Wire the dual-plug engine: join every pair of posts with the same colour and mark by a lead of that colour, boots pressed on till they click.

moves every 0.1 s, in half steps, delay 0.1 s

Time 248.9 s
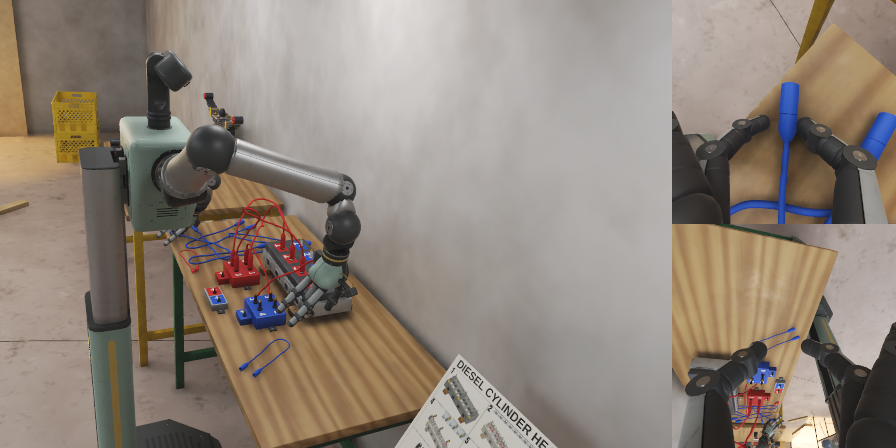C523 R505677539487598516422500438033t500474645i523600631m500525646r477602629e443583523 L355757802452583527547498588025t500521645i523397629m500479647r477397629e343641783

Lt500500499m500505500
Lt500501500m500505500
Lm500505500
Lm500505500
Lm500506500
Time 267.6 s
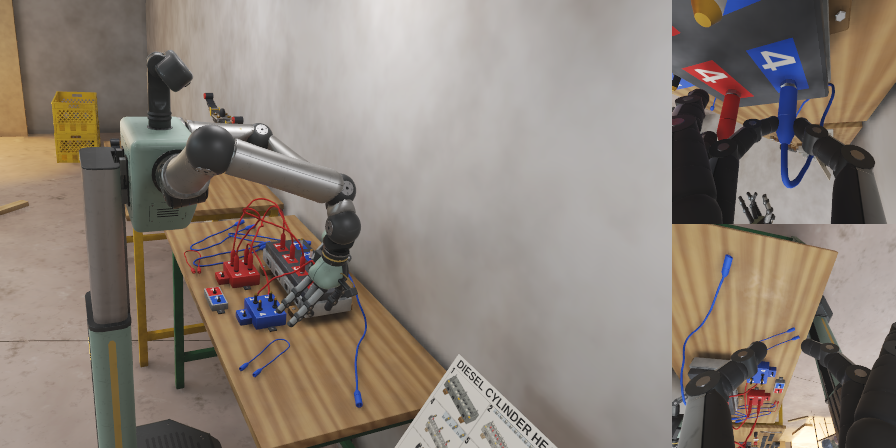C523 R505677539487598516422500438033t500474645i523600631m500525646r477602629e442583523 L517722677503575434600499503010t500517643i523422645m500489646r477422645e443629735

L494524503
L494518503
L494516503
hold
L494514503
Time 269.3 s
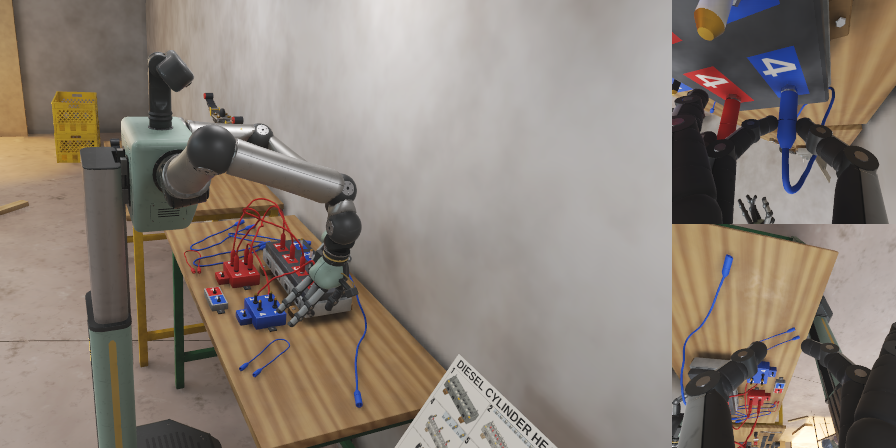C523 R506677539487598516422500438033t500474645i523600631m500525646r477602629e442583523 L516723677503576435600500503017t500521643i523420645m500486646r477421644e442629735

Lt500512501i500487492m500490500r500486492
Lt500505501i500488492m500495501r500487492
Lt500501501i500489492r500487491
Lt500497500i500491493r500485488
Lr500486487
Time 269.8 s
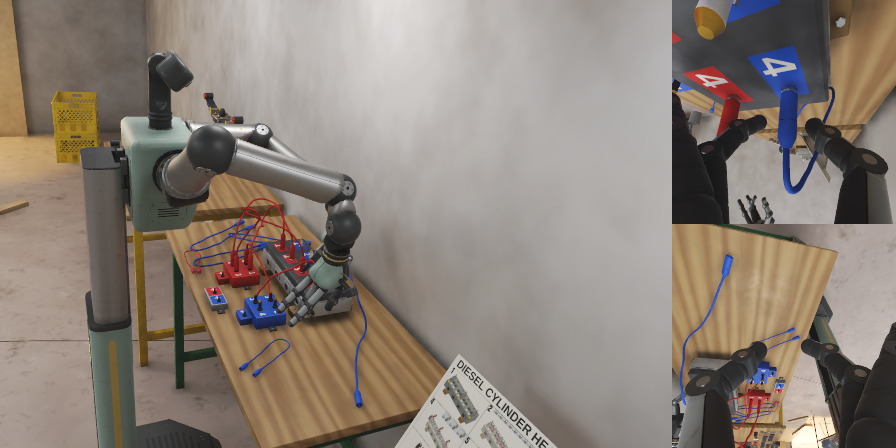C523 R506677539487598516422500438033t500474645i523600631m500525646r477602629e442583523 L517723677503576435600500504038t500530645i523402633m500475647r477404635e442629735

L495494504t500497500i500497497r500487488
L498474512r500490490
L498448524r500491490
L498418542498500499500i500497497r500492492
L498396555498498499500
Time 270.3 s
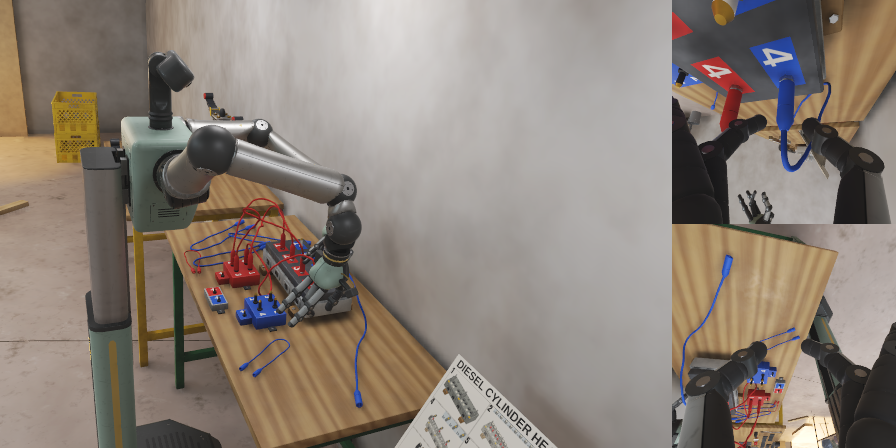C523 R506677539487598516422500438033t500474645i523600631m500525646r477602629e442583523 L517716681503576436600499504035t500527645i523401632m500475647r477394626e442625737

L493390564499498497500r500501500
L489396567498500495500r500505506
L485400574497500494500r500506506
L480406580498498492500
L473412585498498490500
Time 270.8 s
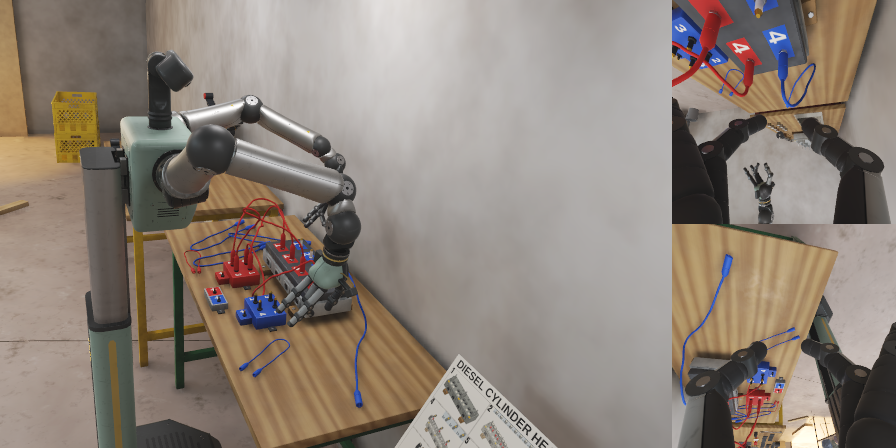C523 R506677539487598516422500438033t500474645i523600631m500525646r477602629e442583523 L515688699508575434600494506034t500527645i523400632m500475647r477396628e432608750

L465420590498498490500
L457428593498498487500
L453436597498498487500
L448444602499496486500
L444454601501496485500e422494549
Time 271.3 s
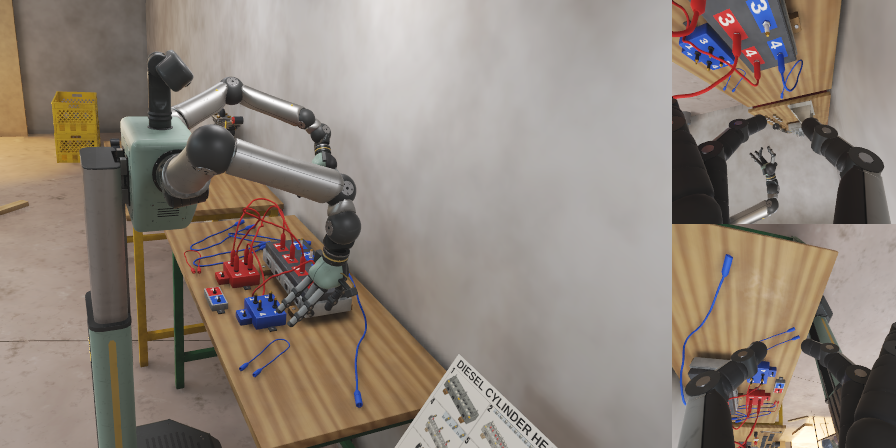C523 R505677539487598516422500438033t500474645i523600631m500525646r477602629e442583523 L505668724519573434598483509034t500527645i523400632m500475647r477397629e413596764

L438462603501496485500e419508550
L435468601503496486500e418510543
L432474602507496483500e419510536
L429480603507496483500e421518533
L427486602510496485500e427520527
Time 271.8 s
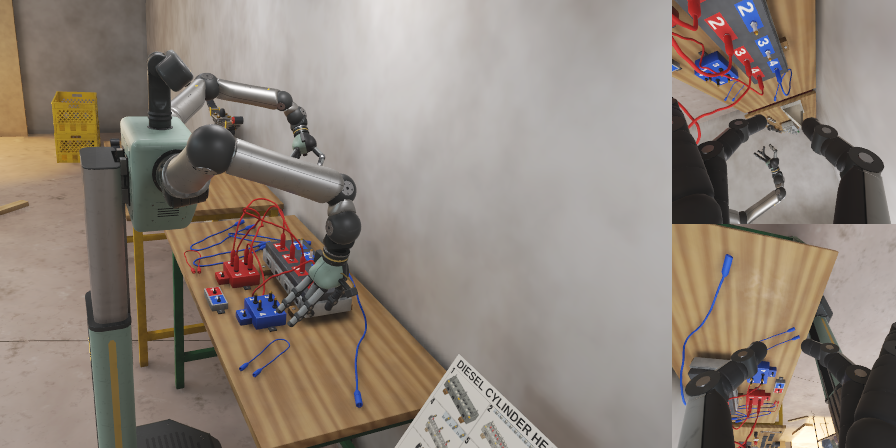C523 R506677539487598516422500438033t500474645i523600631m500525646r477602629e442583523 L489659752533571437594467512034t500527645i523400632m500475647r477397629e388596778

L427492599515496485500e430524521
L427496599517496484500e431518515
L423502597518496487500e434522513
L422506595524498488500e438526510
L423512593528498490500e442528507
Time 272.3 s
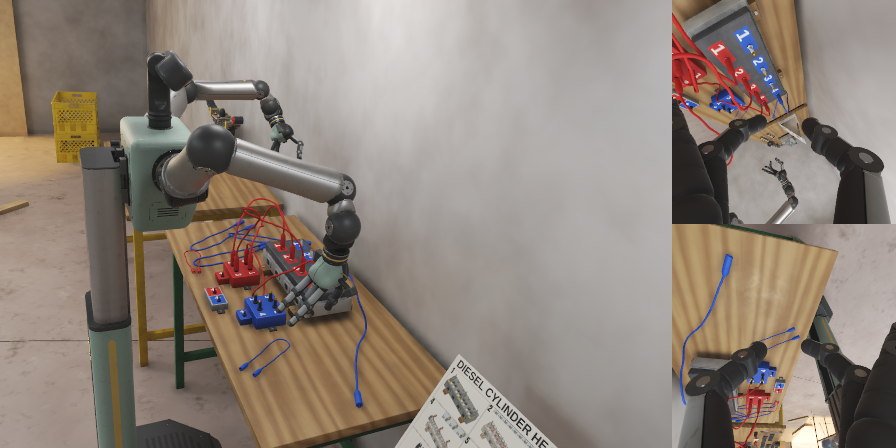C523 R505677539487598516422500438033t500474645i523600631m500525646r477602629e442583523 L469658779546573450587452510034t500527645i523400632m500475647r477397629e366603784

L424518591530496491500
L421526592532496492500
L422532587532496495500
L423538586532496499500
L427548581535498503500
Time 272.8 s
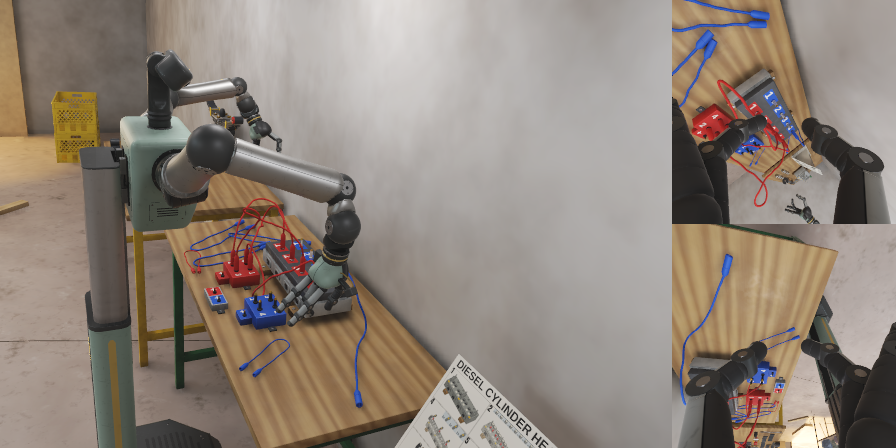C523 R505677539487598516422500438033t500474645i523600631m500525646r477602629e442583523 L449665805553581473583445498034t500527645i523400632m500475647r477397629e349612784

L432558577537500506500
L434566573540500510500
L436572568541502513500
L441582564540504514500
L445588557539506516500
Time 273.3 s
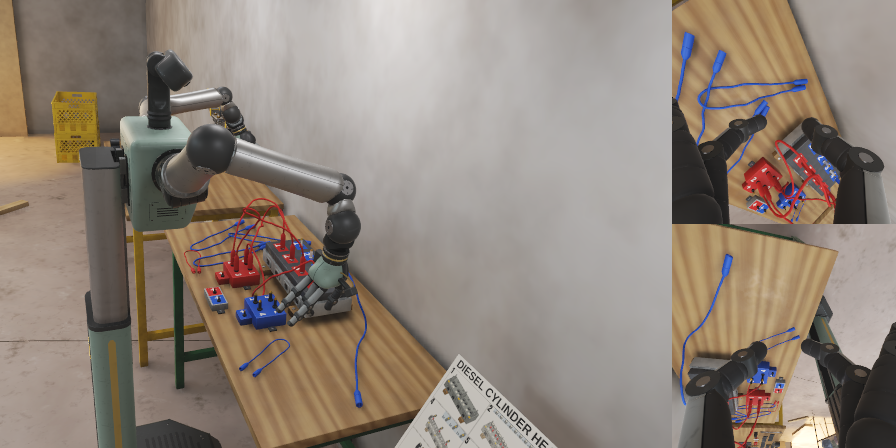C523 R505677539487598516422500438033t500474645i523600631m500525646r477602629e442583523 L430684826546589503587456478034t500527645i523400632m500475647r477397629e337622783

L450594551539506516500
L456600544540508514500
L460608537538510514500
L465610531535510512500
L472614523531510510500
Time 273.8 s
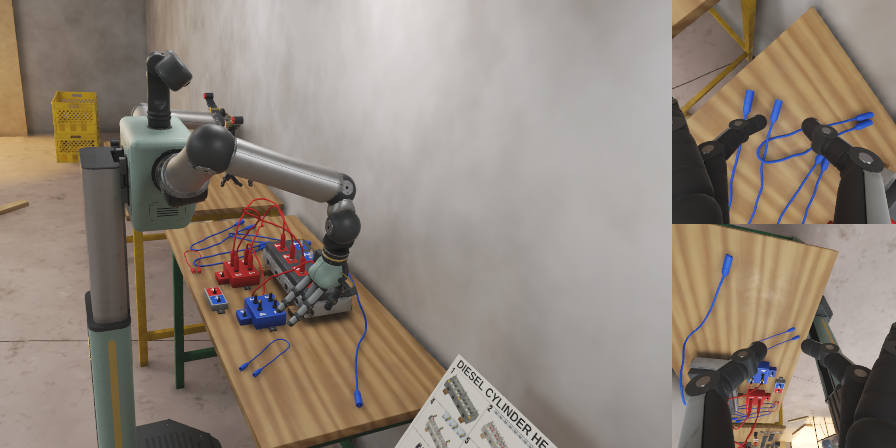C523 R505677539487598516422500438033t500474645i523600631m500525646r477602629e442583523 L418711839535588531589479460034t500527645i523400632m500475647r477397629e331630781

L476618519527508510500
L480620512523506508500
L487616507518506505500e563504518
L492590502512504502500e557516512
L495560497e536516508
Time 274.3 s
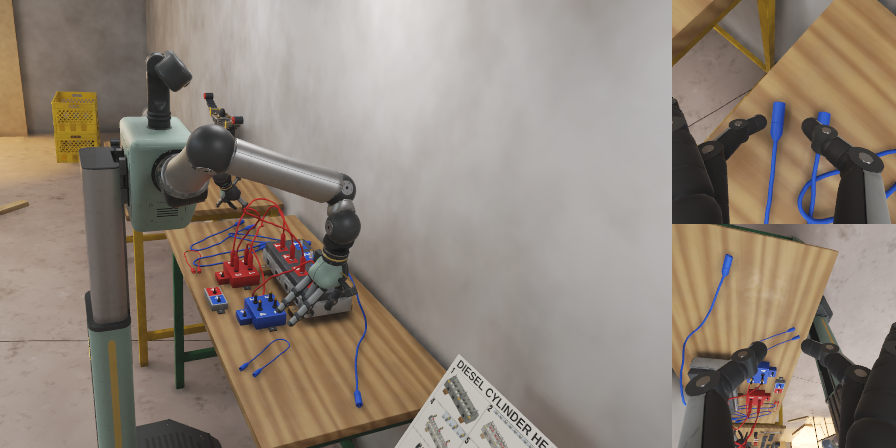C523 R505677539487598516422500438033t500474645i523600631m500525646r477602629e442583523 L412743844530583547587497451034t500527645i523400632m500475647r477397629e340630784

L497528496
L500506496501502498500
hold
L498498499500500500500
hold
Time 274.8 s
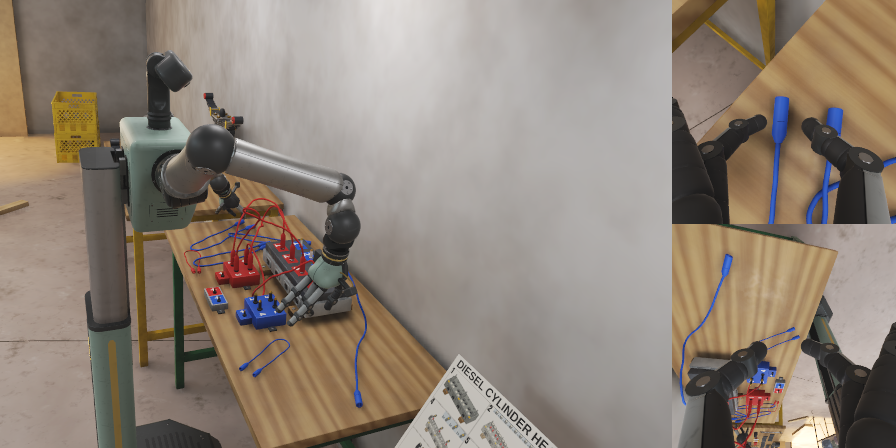C523 R505677539488598516422500438033t500474645i523600631m500525646r477602629e442583523 L411748844531582549587497450034t500527645i523400632m500475647r477397629e344632785

L500500500
L493504496496502503500
L486512492493504505500
L489524494e513512500
L496536495e521520502
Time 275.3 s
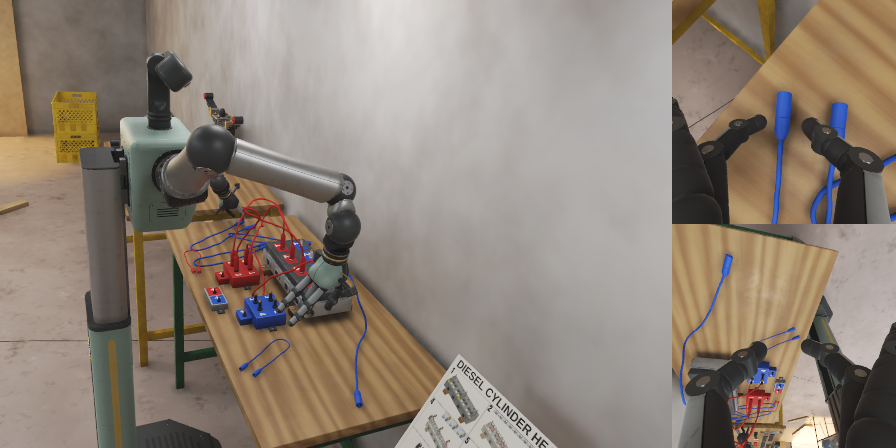C523 R505677539487598516422500438033t500474645i523600631m500525646r477602629e442583523 L410750844529584546586498449034t500527645i523400632m500475647r477397629e345632785

L497538496e520522501
L501528498e520518501
L498516499e513510500
L496512498e509510500
L497512496t500497500i500497497m500503500
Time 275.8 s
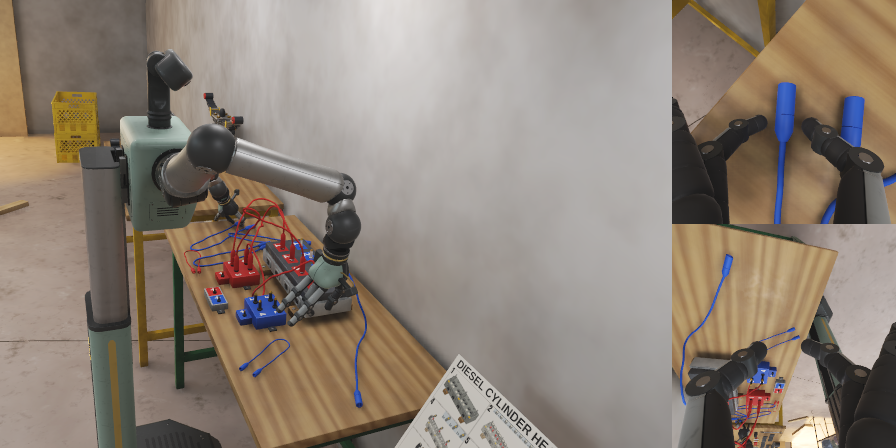C523 R505677539487598516422500438033t500474645i523600631m500525646r477602629e443583523 L410757844529584546586498449034t500527645i523400632m500476646r477397629e349637785

Lt500496500m500504500
hold
Lt500495500
L496512498i500497497
Lt500495500
Lt500495500m500499500
Lt500495500
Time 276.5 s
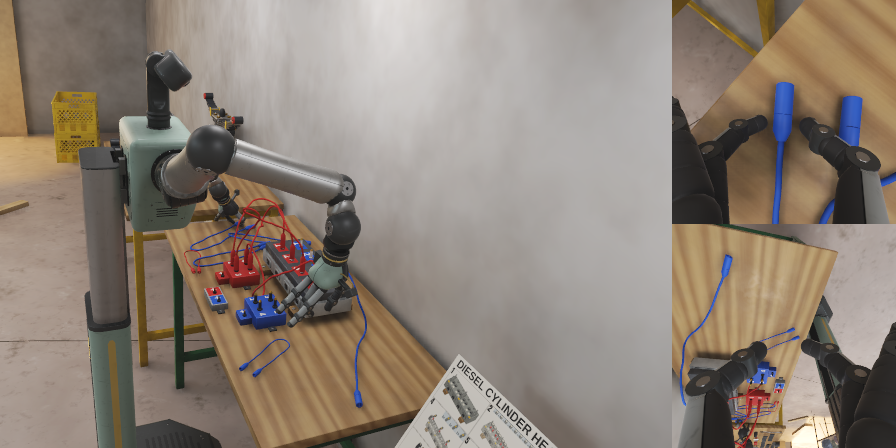C523 R505677539487598516422500438033t500474645i523600631m500525646r477602629e443583523 L410757843530583546586498449031t500524645i523401632m500476646r477397629e349637785

Lt500495500
Lt500495500
Lt500494500m500499501
hold
Lt500494500
Lt500493499
Lt500493499
Lt500493499
Lt500493499
hold
